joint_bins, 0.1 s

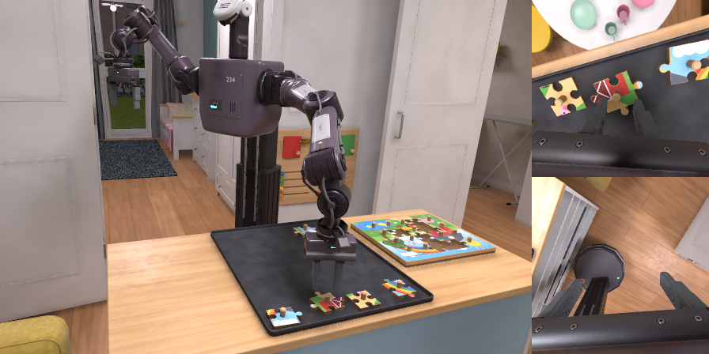R joints -9 135 36 125 -75 48 150, 368 -248 383, 0 0 -100, 0 -100 0, 110. L joints 83 53 -114 33 -69 22 109, 500 606 60, -1 0 -100, 56 -83 0, 36. Torso joints 761. Base. Camera 1260 910 547, -81 -51 -28, -55 84 5

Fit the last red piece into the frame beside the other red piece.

128 128 128 128 128 128 128 255 128 127 127 126 128 129 128 83 128 128 128 128
